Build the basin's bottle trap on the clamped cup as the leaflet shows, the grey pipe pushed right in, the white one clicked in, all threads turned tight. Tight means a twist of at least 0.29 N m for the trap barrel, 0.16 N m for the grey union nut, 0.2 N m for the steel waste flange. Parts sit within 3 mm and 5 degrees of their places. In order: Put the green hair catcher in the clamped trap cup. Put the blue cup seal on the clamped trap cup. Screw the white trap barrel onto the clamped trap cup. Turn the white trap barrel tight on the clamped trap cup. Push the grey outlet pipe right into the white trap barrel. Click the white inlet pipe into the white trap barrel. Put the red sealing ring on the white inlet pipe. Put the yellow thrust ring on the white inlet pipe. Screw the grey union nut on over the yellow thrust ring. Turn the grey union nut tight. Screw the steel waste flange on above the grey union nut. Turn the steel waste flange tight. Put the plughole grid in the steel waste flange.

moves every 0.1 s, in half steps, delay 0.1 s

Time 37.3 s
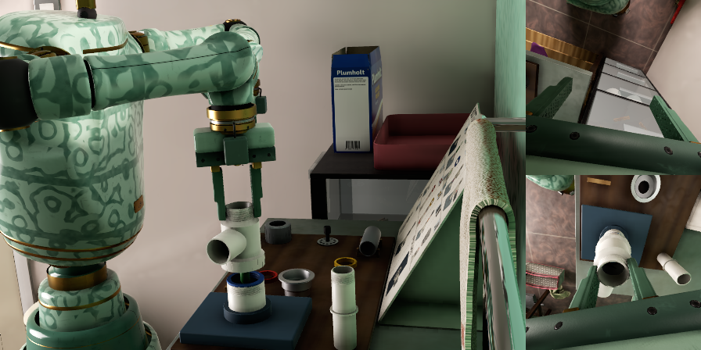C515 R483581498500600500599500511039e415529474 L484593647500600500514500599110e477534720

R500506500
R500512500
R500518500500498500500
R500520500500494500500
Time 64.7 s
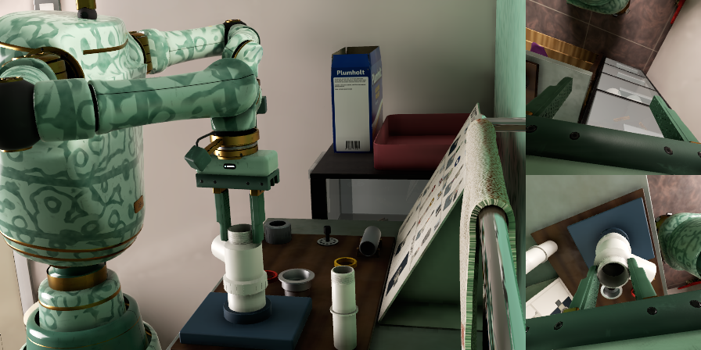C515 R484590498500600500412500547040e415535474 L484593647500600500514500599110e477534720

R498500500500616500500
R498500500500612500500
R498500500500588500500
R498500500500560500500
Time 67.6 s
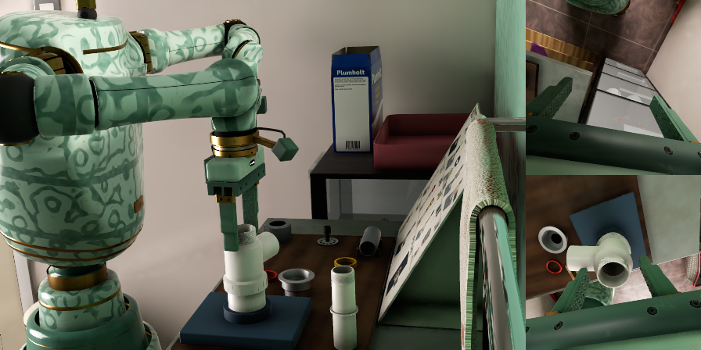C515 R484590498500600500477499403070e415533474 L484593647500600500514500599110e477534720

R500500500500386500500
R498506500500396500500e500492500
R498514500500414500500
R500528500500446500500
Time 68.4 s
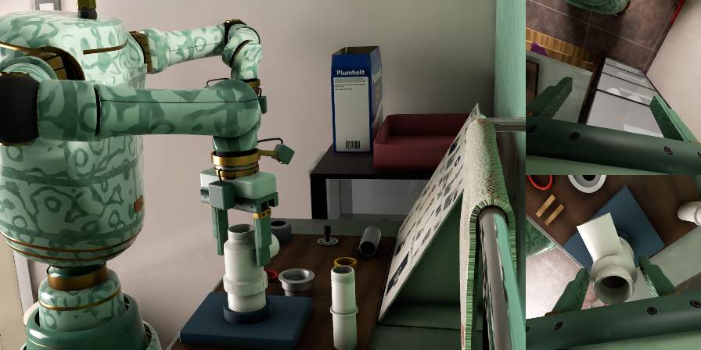C515 R484599498500600499575499434070e416534474 L484593647500600500514500599110e477534720

R500502500502500500472
hold
R498500500500500500500
R498500500
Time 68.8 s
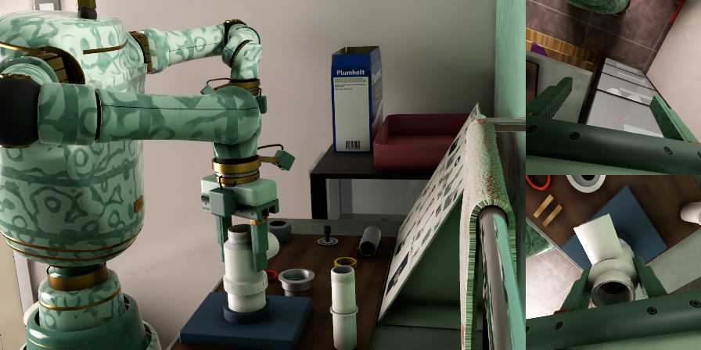C515 R484600498500600500575500434055e416534474 L484593647500600500514500599110e477534720

R498500500500504500500
R498500500500518500500
R498500500500540500500
R498500500500570500500
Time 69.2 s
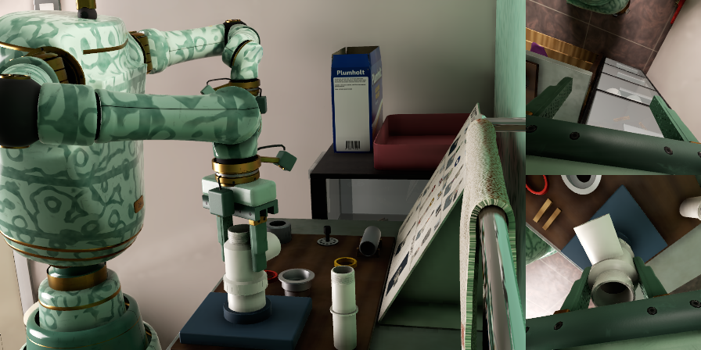C515 R484600498500600500569500427055e416534474 L484593647500600500514500599110e477534720

R498500500500598500500
R498500500500610500500
R498500500500614500500
R498500500500616500500e500500500
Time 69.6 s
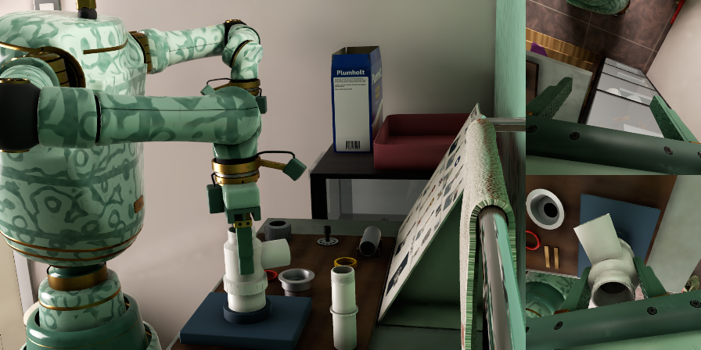C515 R484600498500600500504500400055e415536474 L484593647500600500514500599110e477534720

R498500500500614500500
R498500500500616500500
R498500500500616500500
R498500498500616500500
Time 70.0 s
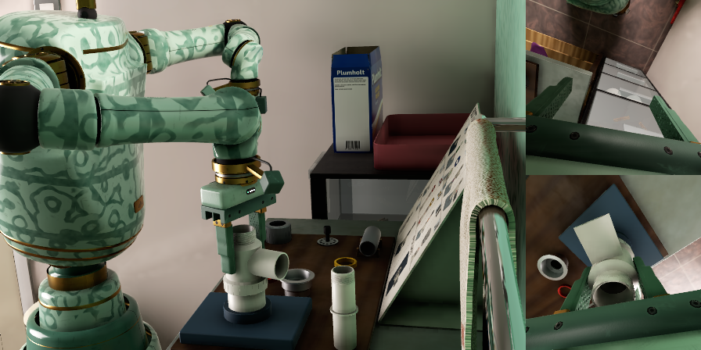C515 R484600498500600500427500432055e415536474 L484593647500600500514500599110e477534720

R498500498500614500500
R498500498500606500500
R498500498500594500500e500498500
R498500498500576500500
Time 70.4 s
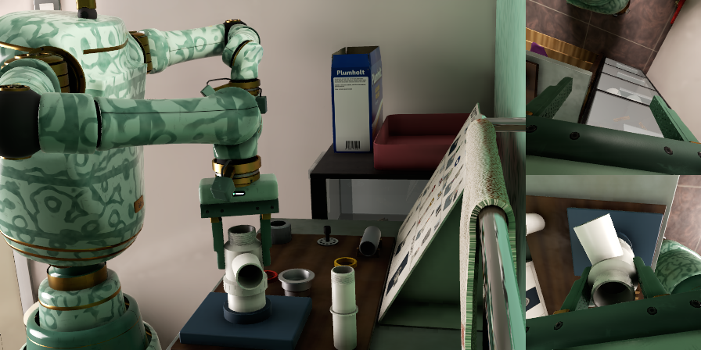C515 R484600498500600500400500505055e415538474 L484593648500600500514500599110e477534720

R498500498500560500500
R498500498500542500500
R498500498500526500500
R498500498500514500500
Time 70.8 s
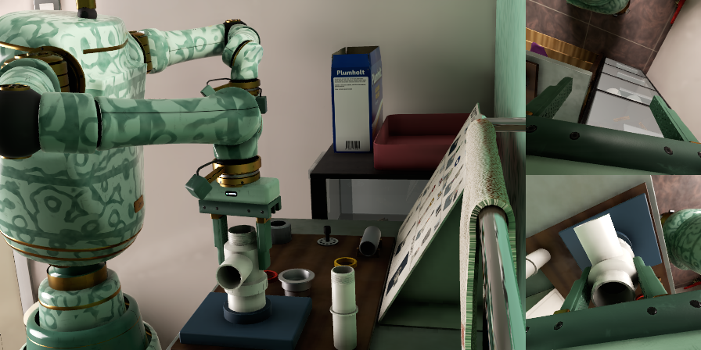C515 R484600498500600500409500542055e415538474 L484593648500600500514500599110e477534720

hold
hold
R498500500500506500500
R498500500500508500500
R498500500500510500500
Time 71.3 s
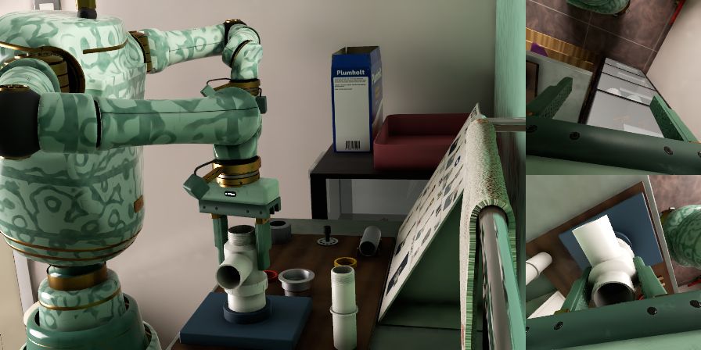C515 R484600498500600500411500545054e415538474 L484593647500600500514500599110e477534720

hold
R498500500500508500500
hold
hold
R498500500500488500500
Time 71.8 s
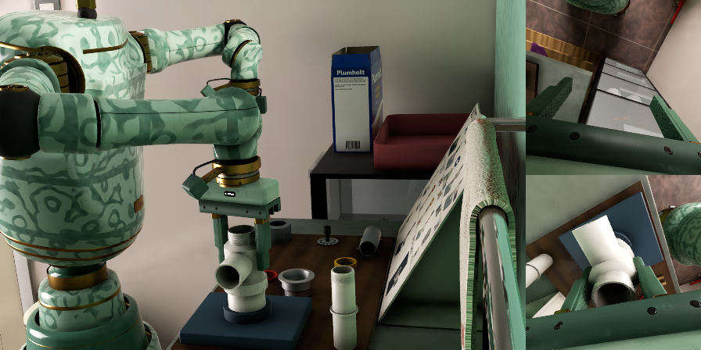C515 R484600498500600500412500547054e415538474 L484593647500600500514500599110e477534720

R498500500500464500500
R498500500500424500500
R498498500500398500500
R498498500500386500500
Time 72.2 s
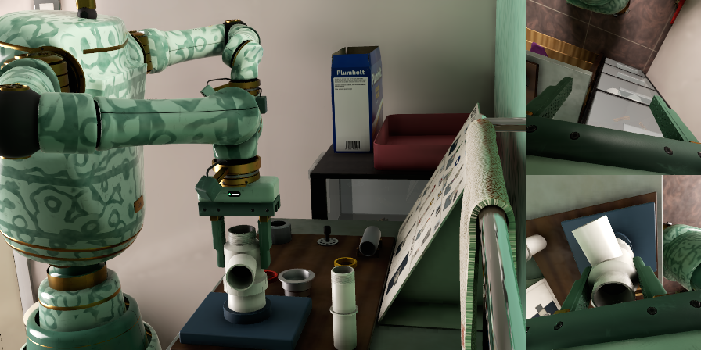C515 R484600498500600500401500513054e415538474 L484593647500600500514500599110e477534720

R498498502500380500500
R498498502500380500500e502488500
R498498500500380500500
R498498500500382500500
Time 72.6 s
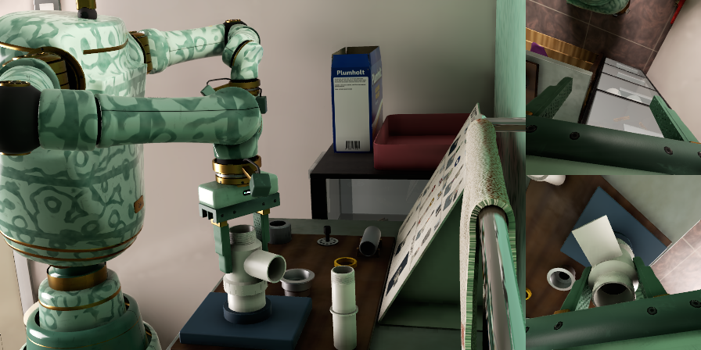C515 R484600498500600500426500432054e416536474 L484593647500600500514500599110e477534720

R496498500500382500500
R496498500500382500500
R496498500500380500500
R496498500500380500500
